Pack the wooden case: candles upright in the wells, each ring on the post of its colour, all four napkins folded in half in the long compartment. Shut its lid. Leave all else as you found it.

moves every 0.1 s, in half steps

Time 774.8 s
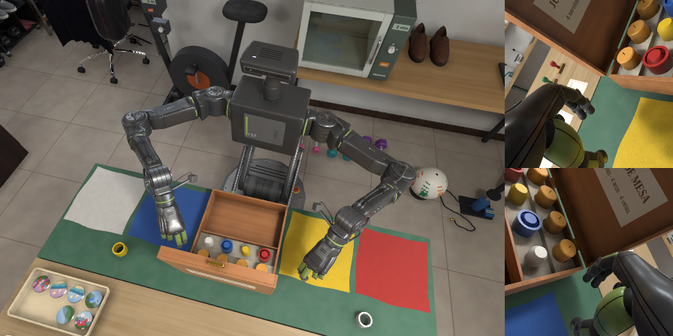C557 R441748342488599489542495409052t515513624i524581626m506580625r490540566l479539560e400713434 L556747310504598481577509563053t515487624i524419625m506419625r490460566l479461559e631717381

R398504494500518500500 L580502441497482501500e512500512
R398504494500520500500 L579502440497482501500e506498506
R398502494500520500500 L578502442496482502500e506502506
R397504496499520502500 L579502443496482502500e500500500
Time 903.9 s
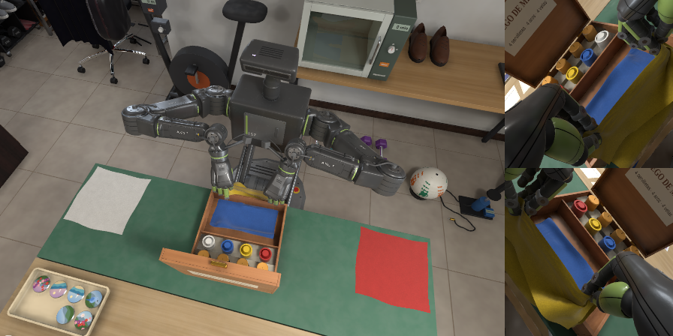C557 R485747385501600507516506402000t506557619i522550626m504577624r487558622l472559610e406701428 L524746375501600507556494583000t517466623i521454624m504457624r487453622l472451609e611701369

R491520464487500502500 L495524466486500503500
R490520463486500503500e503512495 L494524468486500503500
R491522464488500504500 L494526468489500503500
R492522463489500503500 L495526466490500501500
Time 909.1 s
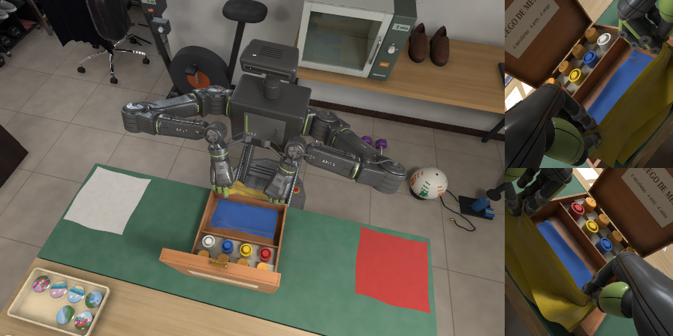C557 R485744385501600507516507401000t506557619i522550626m504577624r487558622l472559610e406698429 L524743375502600507555493583000t517465623i521454624m504457624r487453622l472451609e611698370

R493506473493498500500 L497508475493502503500
R493506473493500503500 L497508475492500502500
R495506474493500503500e502500497 L497508475493500500500
R495506474493500500500 L496510476495500501500e502504501
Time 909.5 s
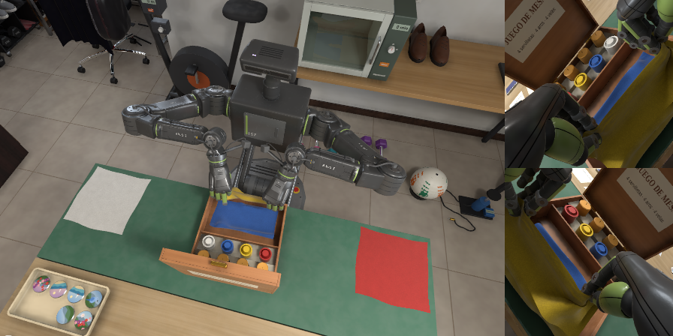C557 R484746379500600503516502401000t506557619i522550626m504577624r487558622l472559610e407700428 L523744369500600502555498583000t517465623i521454624m504457624r487453622l472451609e611701370

R492506474493500500500 L496510476495500501500
R494506475495500501500 L496510476495500501500
R495508474493500503500 L496512476495500501500
R495510474492500502500 L497512477495502501500
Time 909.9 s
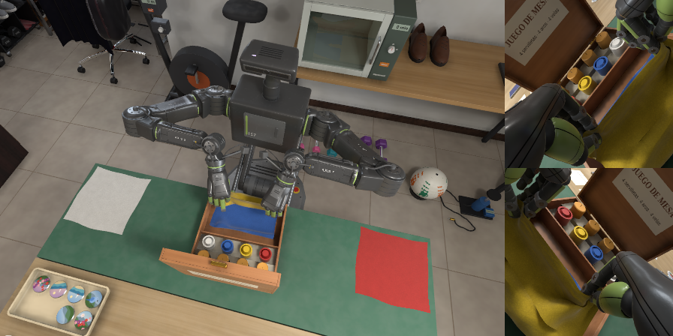C557 R483747373499600498516498401000t506557619i522550626m504577624r487558622l472559610e407701427 L521746363499600498555502583000t517465623i521454624m504457624r487453622l472451609e611702369

R494512475493500500500 L497512477493502500500
R494512475495500501500 L497514477493500500500
R495512478495500501500 L496516479495500501500
R495514478492500502500 L498518480493500503500
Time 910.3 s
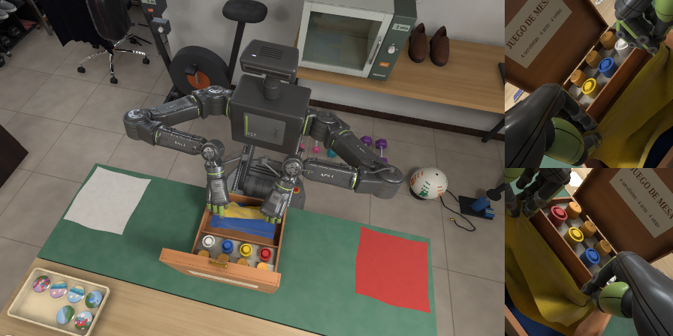C557 R482750368499600494516494401000t506557619i522550626m504577624r487558622l472559610e407704426 L520749358498600494556506583000t517465623i521454624m504457624r487453622l472451609e611704369

R495518481492500502500 L497520482492500502500
R497520482492500502500 L498522485492500502500
R497520482492500502500 L498524485493500500500
R496522484493500500500 L499526486495500501500
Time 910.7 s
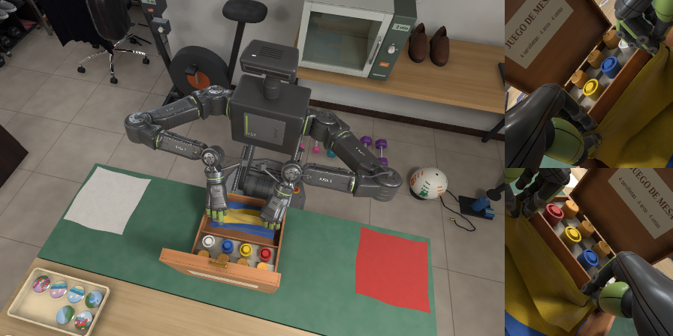C557 R481754364497599488516489402000t506557619i522550626m504577624r487558622l472559610e407707425 L519754354497599488555511583000t517465623i521454624m504457624r487453622l472451609e611708368

R497524486495500501500 L498526487495500501500
R497524489495500501500 L499526490
R499522490495500501500 L500524493497502501500
R498518492 L500522496497502501500
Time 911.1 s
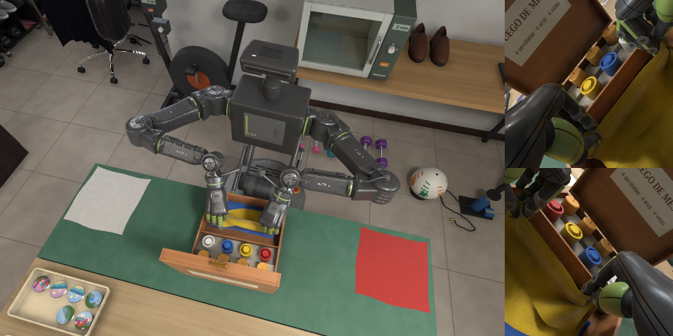C557 R480760361497599485516485402000t506557619i522550626m504577624r487558622l472559610e407711424 L518759351496599486555514582000t517465623i521454624m504457624r487453622l472451609e611711367

R499516495497500501500e501504498 L500516496497500501500e498506499
R500512496 L499514497497500501500e498504499
R499504497 L501508498e502502501
hold
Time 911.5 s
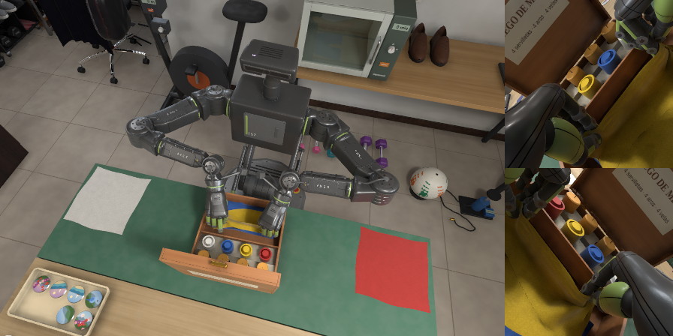C557 R480763360497599484516484403000t506557619i522550626m504577624r487558622l472559610e407712424 L518761350496599484555516582000t517465623i521454624m504457624r487453622l472451609e610712367

hold
hold
hold
Rt512520490i497481491l500501500 Lt502475489i497516492m501504497r500499500l500499500
Rt510502499i499494497m500496500r500505500l500506500 Lt500485495i499502499m500495500r499493501l498493501
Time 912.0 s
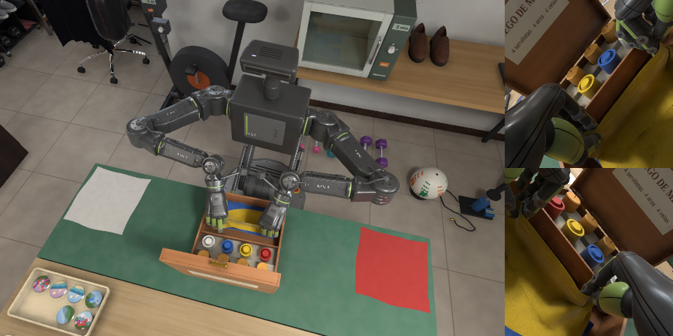C557 R480763360497599484516484403000t506557619i522550626m504577624r487558622l472559610e407712424 L518761350496599484555516582000t517465623i521454624m505456624r487453622l472451609e611712367

Rt506481504i501512501m500496501r500508499l500508500 Lt499500500i500488501m499487501r500487501l499486501
Rt510469505i499520501r500513500l500512500 Lt498508502i500482502m499477503r500485500l501481500
Rt511468504i499521500m499497501l501509500 Lt498513502i499483500m499481501r501490499l501485499
Rt506474501i498516498r500507500l500507500 Lt499510501r500492499l501492499
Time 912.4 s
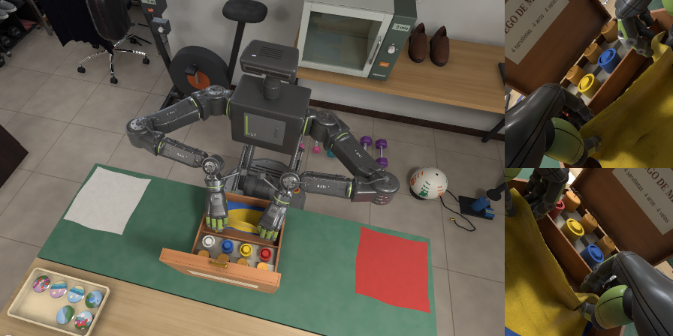C557 R480763360496599484516484403023t515532624i521567626m504573625r487570622l472571610e407712424 L518762350496599484555516582019t515471624i521437626m505436626r487438622l472433610e611712367

Rt500489500i499506499 Lt500503500i500495499r500495500
Ri500502500 Lm500499500r500496500
Li501500500
Rt499501500
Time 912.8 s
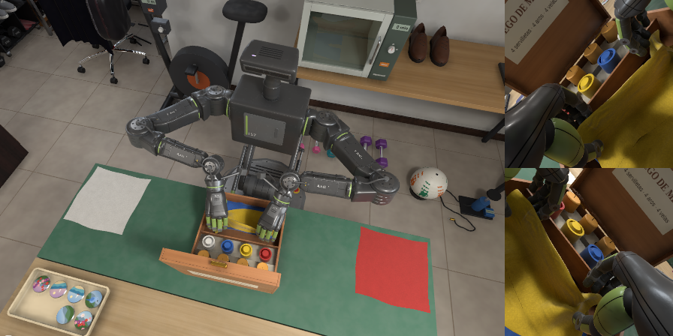C557 R480763360496599484516484403037t515520624i521573625m504572626r487573622l472575610e407712424 L518762350496599484555516582027t515474624i521432625m504432625r487432622l472430609e611712367

Ri500499500 Li500501500
hold
hold
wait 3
R501494503 L501494503
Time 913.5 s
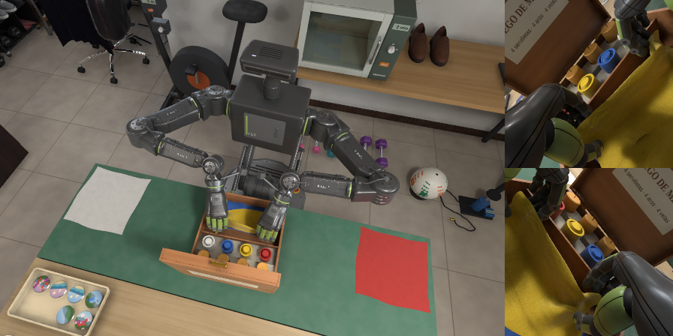C557 R480763360497599484516484403036t515521624i521572625m504572626r487573622l472575610e407712424 L518762350496599484555516582026t515474624i521433625m504432625r488432622l472430609e611712367

R501484503 L501484503
R502476504 L501476505
R501470505 L501470505
R500468507 L502468508
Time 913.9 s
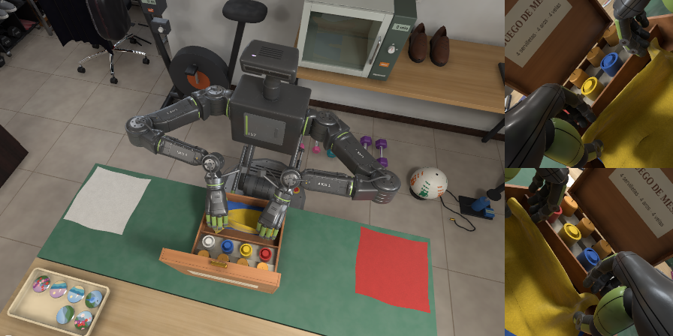C557 R480758360497599484516484403036t515521624i521572625m504572626r487573622l472575610e407710424 L519758351496599484555516582026t515474624i521433625m504432625r488432622l472430609e611710368

R500468507 L503468511501500498500
R503470511 L502468513
R503468511501500498500 L503470514503500499500
R503470511503500499500 L503472514
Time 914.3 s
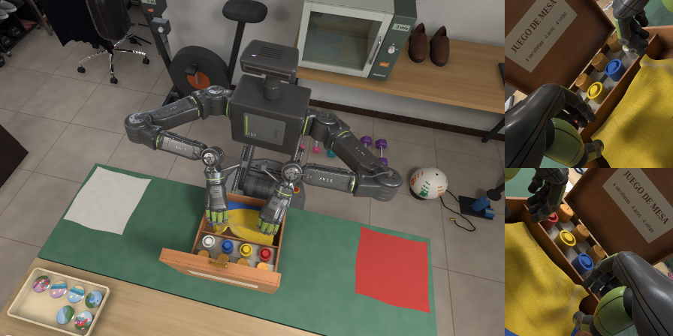C557 R480752362497599484516484403036t515521624i521572625m504572626r487573622l472575610e407707425 L519751353496599485555515582026t515474624i521433625m504432625r488432622l472430609e611707368

R501476510 L502478513
R500482507 L501484510
L501490505
hold
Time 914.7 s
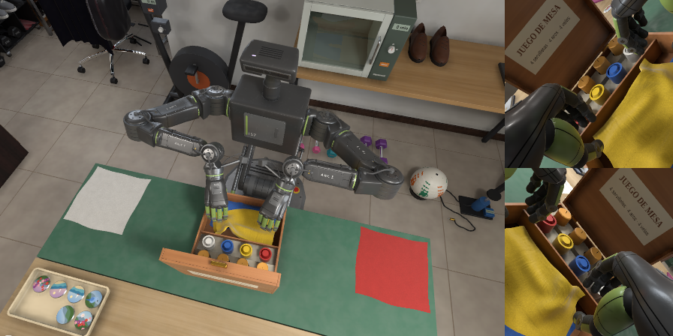C557 R480748363497599485516486402036t515521624i521572625m504572626r487573622l472575610e407705426 L519748355496599485555514582026t515474624i521433625m504432625r488432622l472430609e611705369

R502498501
hold
R501498503
hold
L501498503
hold
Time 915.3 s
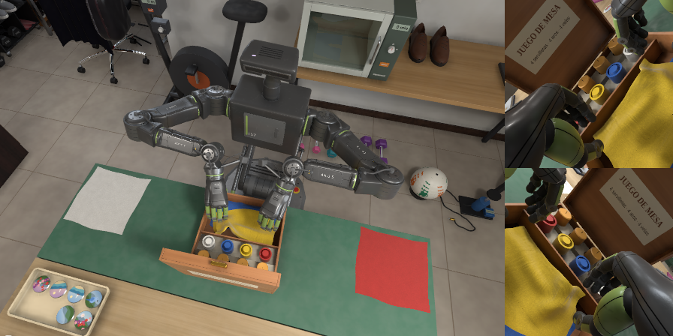C557 R480749363497599485516486402036t515521624i521572625m504572626r487573622l472575610e407705426 L520748355496599485555514582026t515474624i521433625m504432625r488432622l472430609e611705369

hold
R499504502500496500500t500503500i500497500m500496500r500496500l500498500 L499504502500504500500t500497500i500503500m500503500r500504500l501504500
R499510502499492497500t500510500i500490500m500494500r500490500l500490500 L496510502501508503500t500496500i500505500m500504500r500505500l501505500
R498516503499488497500i500493500r500495500 L493514503501512503500m500504500
R497518505499486497500t500504500i500495500m500494500r500495500l501495499e484512518 L491518504501514503500t500497500i500502500m500501500l500502500
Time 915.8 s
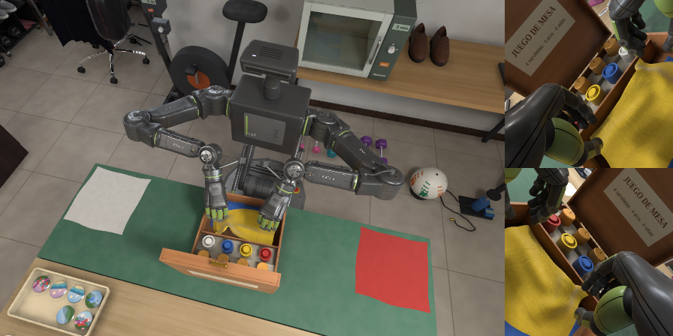C557 R480751363499599485521485403022t515529624i521565625m504567626r487566622l472567610e405707427 L519750355494599486559515579019t516470624i521437625m504436625r488436622l473435609e613707369

R497520505499484497500i500499500m500498500r500497500l501498499e483514520 L491520504501516503500t501488497i499506498m500503499
R496522502498484496500t501506498i500496499m501498499e486518519 L491518504500516504500t500497499i500502499m500501500
R496522502498484496500t500502500i500498500m500498500 L491520504500516504500t500491497i500506498m500503499
R495520504499486497500t501507498i500496499m500497499 L491520504500516504500t499502501i500498501m500499501
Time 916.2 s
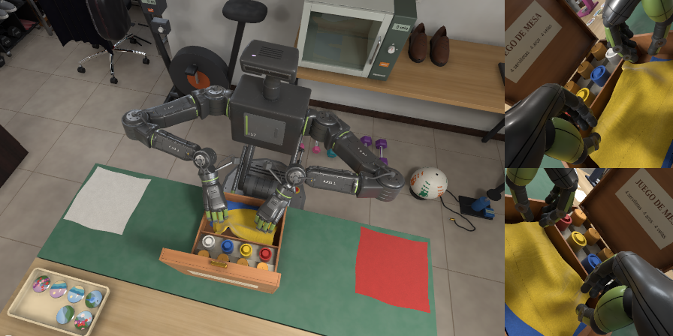C557 R480756364503599484532484407015t515533623i521562625m504563625r487563622l473565609e402710431 L516755355490599487568516572009t516463622i521441624m504438625r488437622l473435609e615711370

R498520503500486496500t501514496i500492498m500494499 L492520502501514503500t500495499i500502500m500501500e510506503
R498522503500486496500t500501500i500499500m500499500 L492520502501514503500t499507503i500496502m500499501e505506503
R498526503499486497500t500505499i500498499m500498499 L490524501501512503500i500497501
R497528501498490499500t499490503i500506502m500503501 L493528500501510503500t499507502
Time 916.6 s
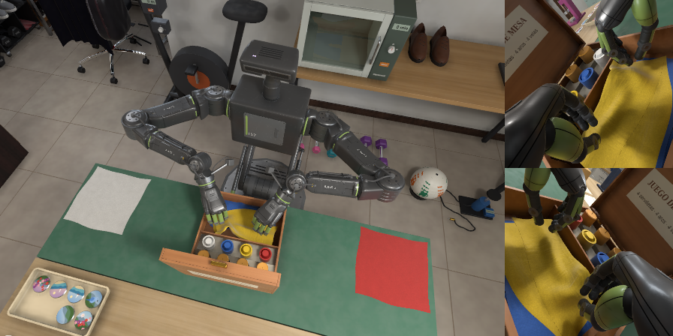C557 R479761364507599484541483411005t516538622i521558624m504560625r487563622l473565609e400714434 L514760355487599489575517564013t515466624i521439625m504438625r488437622l473435609e616713370

R498530499t499493502 L496530500
R500532500500498500500 L498532499
R500528500i500501500 L500528500
R500520500 L500520500
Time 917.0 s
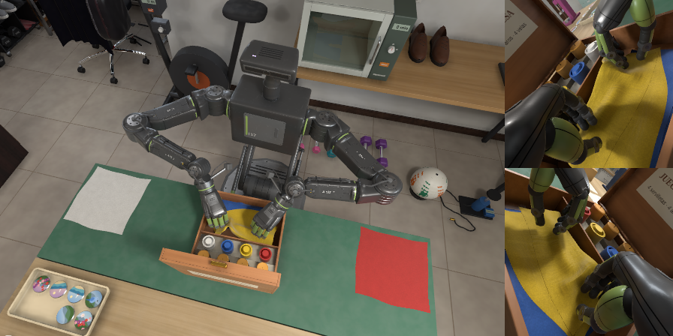C557 R479768363508598484544483412015t515532624i521562626m504562625r487563622l473565609e400718435 L514767355486598490576517562016t514469625i521438625m504437625r488437622l473435609e616717370

hold
hold
R502498501 L501498503
hold
hold
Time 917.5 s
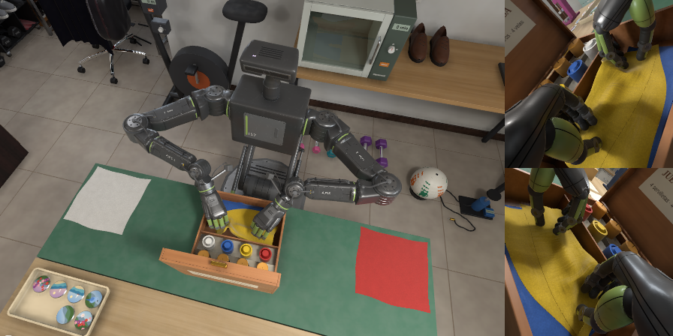C557 R479769363508598484543483412015t515532624i521562625m504562625r487563622l473565609e400719434 L514768355486598489576517563016t514469625i521438625m504437625r488437622l473435609e616718370

R499500502 L500500500
R499502502 L500502500
L501504503
R501502503 L501502503
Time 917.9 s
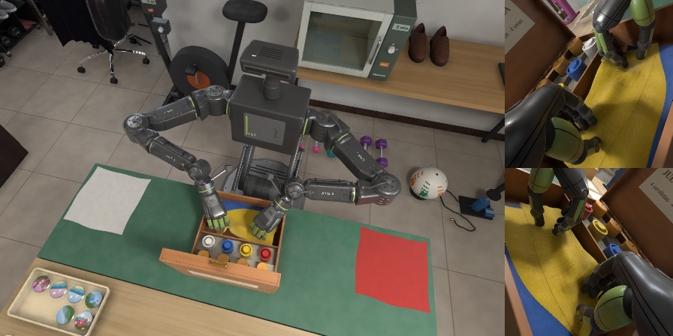C557 R479770363508598484543482412015t515532624i521562625m504562625r487563622l473565609e400719434 L514769355486598489576517563016t514469625i521438625m504437625r488437622l473435609e616719370

hold
Rt500499501 Lt501500500
hold
hold
Rt501498500 L500500500
L500502500
R500502500t501497500
Lt500500499
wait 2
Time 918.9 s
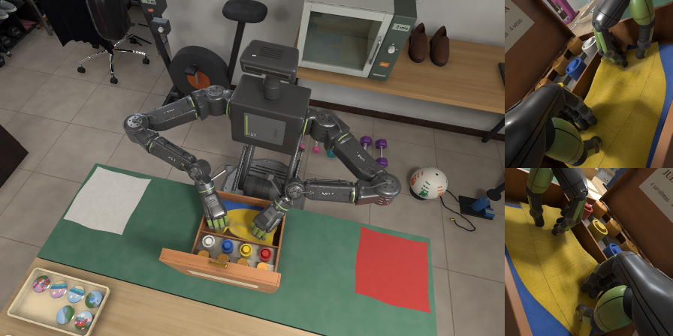C557 R479770363508598484543482412016t515532624i521562625m504562625r487563622l473565609e400719434 L514769355486598489576517563016t515469624i521438625m504437625r488437622l473435609e616719370

R502502504t500491501i500507500m500507500r500507500l500507500 L500500504t500507500i500493500m500494500r500494500l500494500
R503500507t500482501i500516500m500515500r500510500l500512500 L498498508t501515500i500487500m500488500r500490500l500489500
R505500508t500480501i500517500m500517500r500510500 L495498511t501517500r500490500l500489500
R505502510503500499500t501481500i500514500m500508500r500507500l500506500 L496498514501502498500t501516500r500493500l500493500
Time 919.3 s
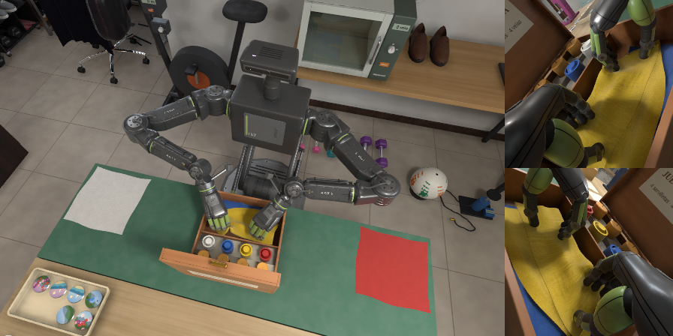C557 R480769364508598484543482412041t515521624i521577625m504577625r487573622l473576609e400719434 L513769356486598490576517563039t515480623i521426625m504426625r487427622l472425609e615719369

R506504513t501485500i500505500m500501500 L498500515t500512500
R504504512502500501500i500497500m500497500 L498500515501500498500
R504504512502500501500t500497500i500499500m500499500r500498500l500499500 L496500514t500506501
R504504512t500511499i500497500m500499499r500498500 L497500512501500498500t500502501i500501500m500501500r500503500l500503500
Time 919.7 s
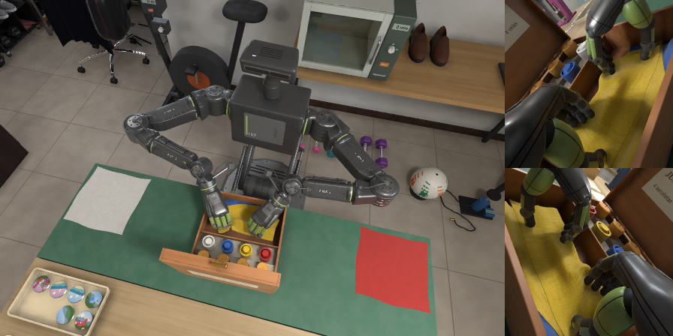C557 R480769366507599486544484411045t515517624i521578625m504576625r487574622l473576609e400719434 L512769359487599490577516562046t515487624i521425625m504426625r487425622l472423609e614719369

R505504510502500501500t501521497i500493499m500497499 L497500512t500492500i500504499m500502499r500506500l500506500
R505502508502500501500t502526494i500489498m500495498 L500500512501500498500t501485499i500507499m500504499
R504500505t502518496m500495499r500498500l500498500 L500500507t502482498i500508499m500504499
Rt500505500i500497500m500496500r500496500l500495500 Lt501488499m500504500r500503500l500502500
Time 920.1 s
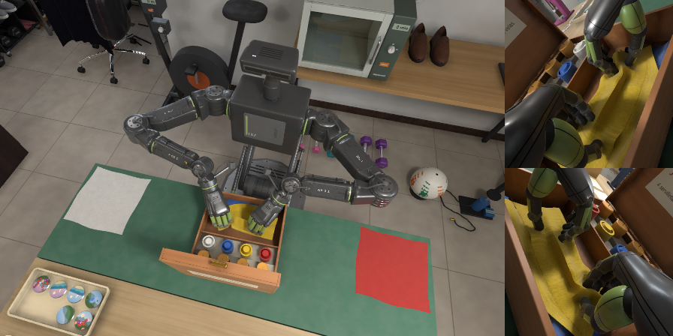C557 R481770367507599487544485411013t517542619i521568623m504571624r487572622l473575609e401719434 L512769360488599491577515562025t516471623i521433624m504430624r487431622l472429609e613719368

Rt499495503r500495500l500494500 Lt500496500m500503500r500504500l500504500
Rt499493503i500501501m500498501r500495500l500495500 Lt499512502i500492501m500495501r500494500l500494500
Rt499494502i500501501r500496500l500496500 Lr500492500
Rt500495502i500501501
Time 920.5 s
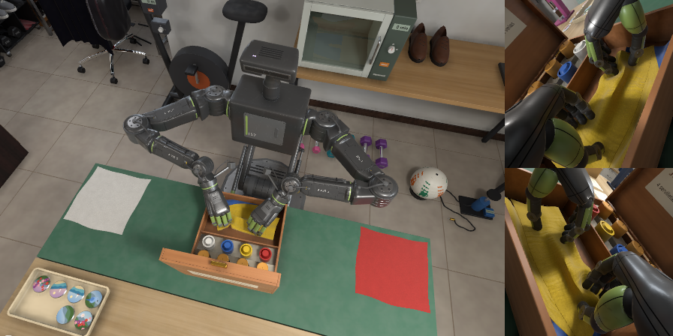C557 R481770367507599487544485411019t515535623i521569625m504569625r487567622l472568609e401719434 L512769360488599491577515562037t515478624i521427625m504426625r487426622l472424610e613719368

Rt500496501r500498500l500498500
R503498502r500498500 Lt500504500
Rm500499500l500499500
R501498503t500498501i500501500l500499500 Lt500504501
hold
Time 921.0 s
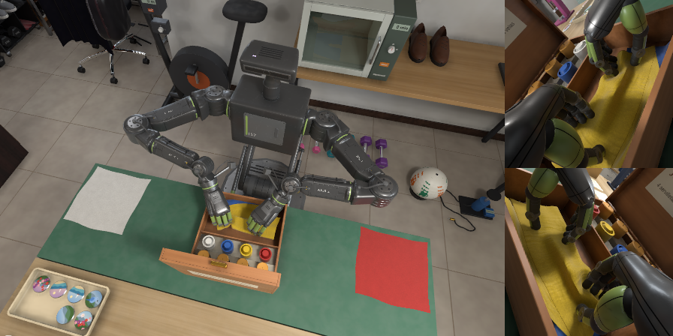C557 R481770367507599487544485411022t515532624i521570625m504568625r487564622l472567609e401719434 L512769360488599491577515562040t515481624i521426625m504425625r487425622l472423609e613719368

Rt500498501
L501500503
R502498501 Lt500503500
R502494501 L501500505
R501488503 L502500508499500502500
R501484503l500499500e499484502 L502500508t500503500
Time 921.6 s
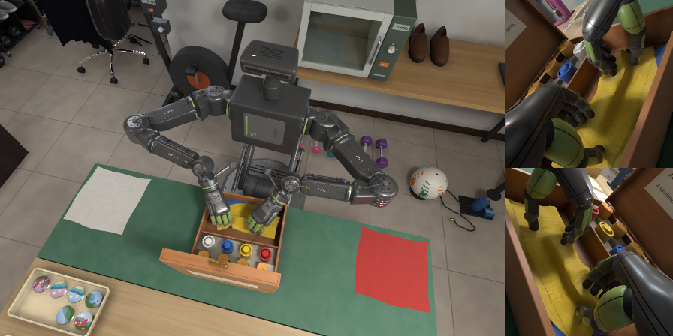C557 R481769367507599487544485411024t515530624i521570625m504568625r487564622l472566609e401719434 L512769361488599491577515562041t515481624i521426625m504425625r487425622l472423609e613719368

R499480502t500494500i500499500m500502501r500505500l500505500 L502500508499500502500
R502476501t500489500i500504500m500507501r500510500l500511500 L501498510
R502474501t500490500r500510500 L503498511499500502500
R501478503m500505500 L501500510498500503500t501502500
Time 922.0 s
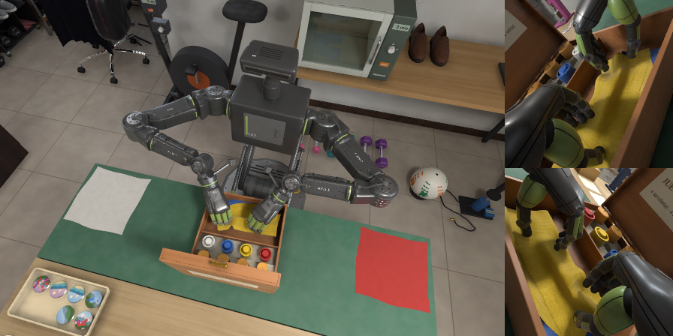C557 R481765367507599487544485411037t515521624i521573625m504573626r487573622l472576609e401715434 L512769363487599490577516562042t514482624i521426625m504425625r487425622l472423609e613719368

R499480502 L502500508
R500484500 L502500508
R500488500 L500500507
Lt501501501
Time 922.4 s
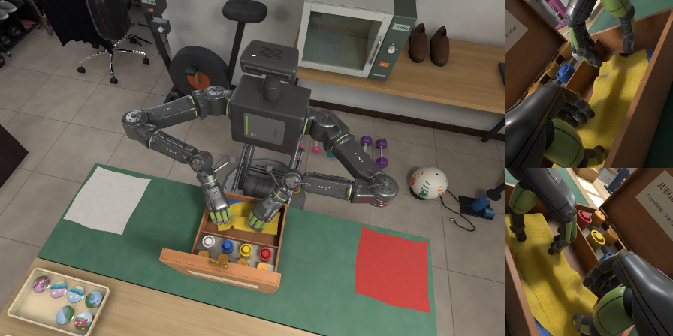C557 R481761367507599487544485411040t515519624i521574625m504575626r487575622l472577609e401714434 L512769364486599490576517562042t514482624i521426625m504425625r487425622l472423609e614720368

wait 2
Lt502501500
Rt500505500i500495500m500495500r500495500l500495500 L502496501t502503500i500498500m500498500r500498500l500498500
R500500500500504500500 L501486498501500498500
R498502499502506501500t500502500i500499500m500499500 L502478497503498495500r500499500e492474498
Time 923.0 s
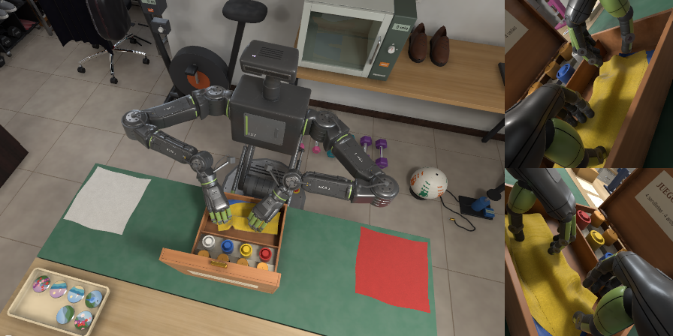C557 R481761367507599487543485411034t515522624i521571625m504571626r487572622l472573609e401714434 L513768364487599490577516562044t516483625i521424625m504424625r487423622l472422610e614719368

R498502496502508501500t501511498i500495499m500497499 L505480496507494492500t499500500
R496504495503512499500t500503500i500498500m500498500r500499500 L508486495507490492500t499499500
R498504496504512500500t500509498i500494499m500496499 L509492496507488492500
R498504496503512502500t499496501i500501501m500500501 L512494496507488492500
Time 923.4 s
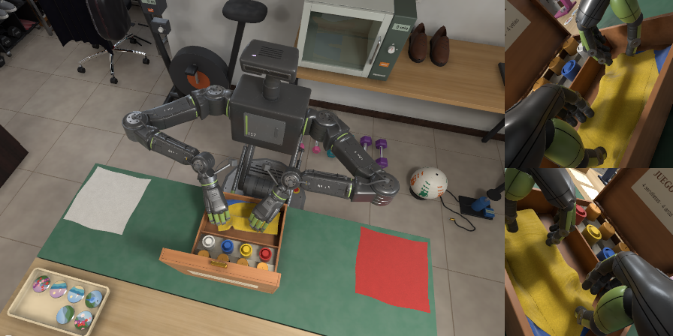C557 R480763366505599489536488407024t515529624i521567625m504569625r487570622l472572609e402714432 L514765363493600495573509568045t515483625i521424625m504423625r487423622l472421610e612714368

R499502495502512501500m500501500 L510496495507488492500
R498504496502512501500 L510496495507488492500
R496504495502510501500i500501500 L510496495507488492500
R498504496503510502500 L510496495509488494500
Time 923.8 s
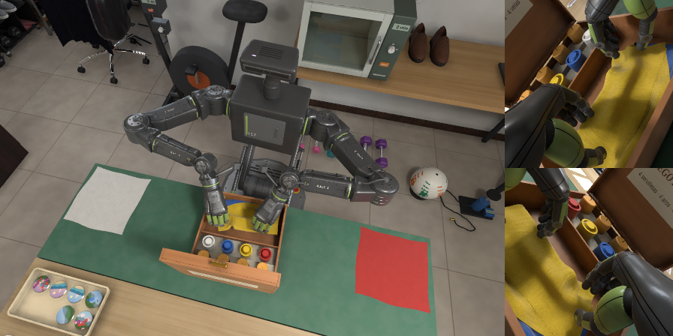C557 R480764365504599490528490405029t515525624i521569626m504570625r487570622l472572609e403714430 L517765361499600500567501574045t515483625i521424625m504423625r487423622l472421610e610713367

R498504496503512502500 L510496495509486494500
R498504496502512501500 L511498493507486492500
R496504495502510501500 L510504495507488492500
R498508496503508499500 L509508494507488492500
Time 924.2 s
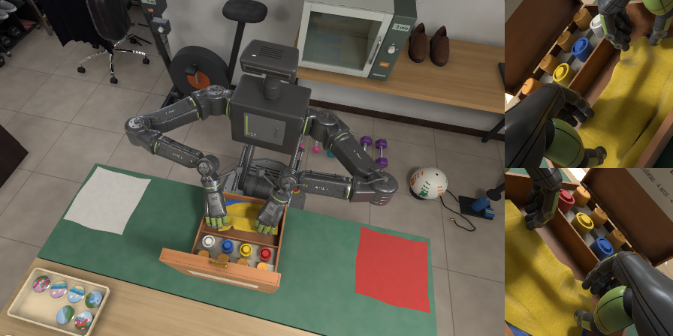C557 R479765364502600492520492402029t515525625i521569626m504570625r487570622l472572609e404714427 L519765360503600506559493580045t515483625i521424625m504423625r487423622l472421610e609711366

R499516497504504500500 L507512492506490494500
R500520500 L506514494505492496500
R501516503 L504516498
R501510503500500500500 L502512501
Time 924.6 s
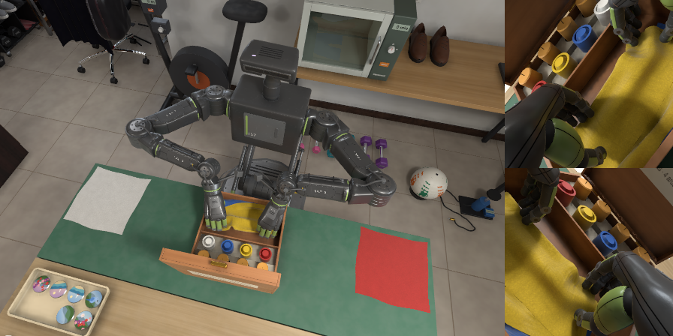C557 R479769363502600494518494402029t515525625i521569626m504570625r487570622l472572609e405716426 L520768359506599510554488583045t515483625i521424625m504423625r487423622l472421610e608713366

L501506503500500500500
hold
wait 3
L500500500
hold
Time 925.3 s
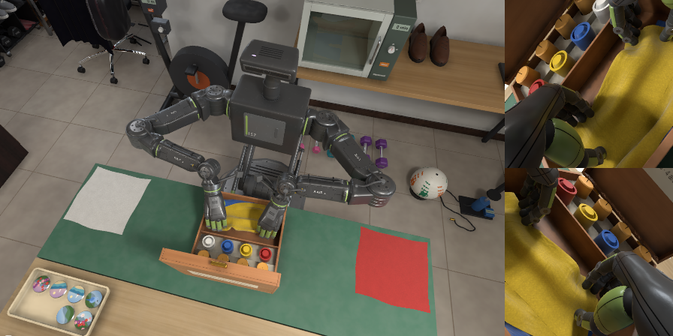C557 R479770363502600495518494402029t515525625i521569626m504570625r487570622l472572609e405716426 L520769359506599510554488583044t515483625i521424625m504423625r487423622l472421610e608713366

L500502504
L502500508
L503500511
L503500514
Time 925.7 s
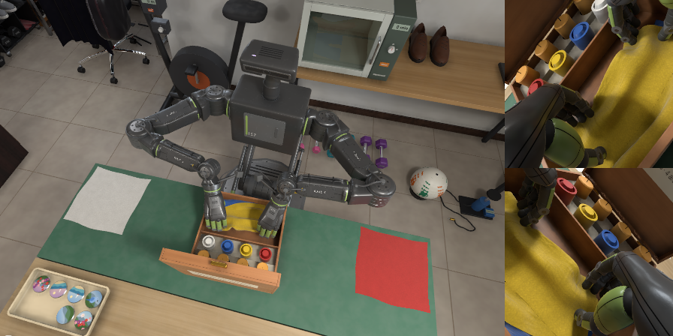C557 R479770363502600495518494402029t515525625i521569626m504570625r487570622l472572609e405716426 L521769360506599510554488583045t515483625i521424625m504423625r487423622l472421610e608713366

L503500514
L503500514
L504500512
L503500511
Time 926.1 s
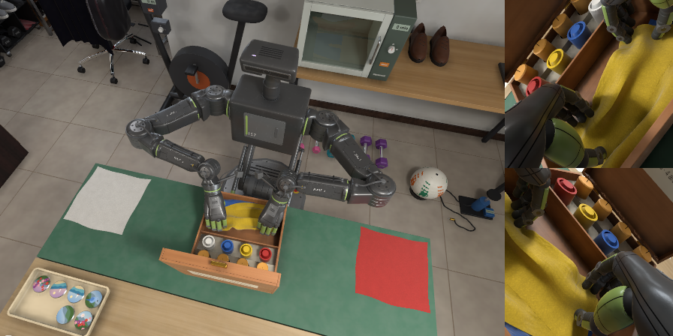C557 R479770363502600495518494402029t515525625i521569626m504570625r487570622l472572609e405716426 L521769362506599510554488583045t515483625i521423625m504423625r487423622l472421610e608713366

L502500508
L502500508e500494500
hold
Lm499501500
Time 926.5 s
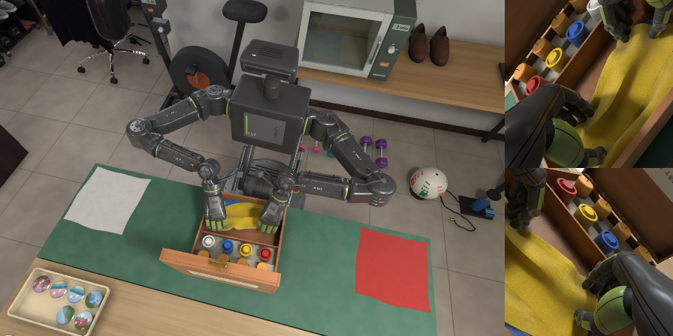C557 R479770363502600495518494402029t515525625i521569626m504570625r487570622l472572609e405716426 L521769363506599510554488583045t515483625i521423625m504423625r487423622l472421610e608713366

hold
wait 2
R502498501502500501500t500506500i500494500m500495500r500495500l500495500 L501500503500500500500t500494500i500505500m501505500r500505500l500504500
R502496501504500500500 L501498503499500502500
R500496500504500500500i500494500m500495500r500495500l500495500 L501496503496500502500t500494500i500505500m501505500r500505500
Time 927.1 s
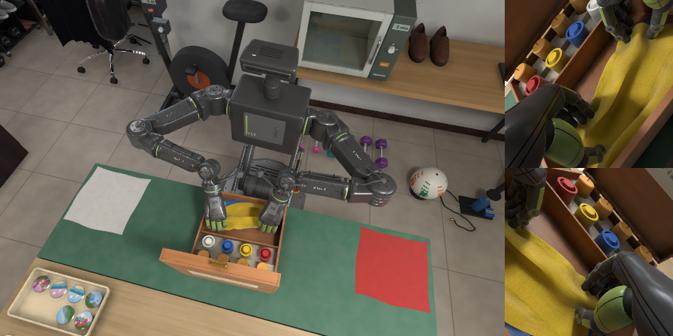C557 R479770363501600496518496402022t515529625i521565626m504566625r487566622l472569609e405716426 L521769364505599510554489583037t515479625i521427625m504428625r487427622l472424610e609713366

R500496500504500500500t500505500i500494500m500495500r500495500l501495500 L502494501493500503500t500495500i500505500m500505500r500505500l500504500
R500496500504500500500t500505500i500494500m500495500r500495500l501495500 L501494503493500503500t500495500i500505500m500505500r500505500l500504500
R502494501503500502500t500505500i500494500m500495500r500495500l500495500 L502492504495500504500t500495500i500505500m500505500r500505500l500505500
Rt500505500i500493500m500495500r500495500l500495500 L502492504495500504500t500495500i500505500m500505500r500505500l500505500
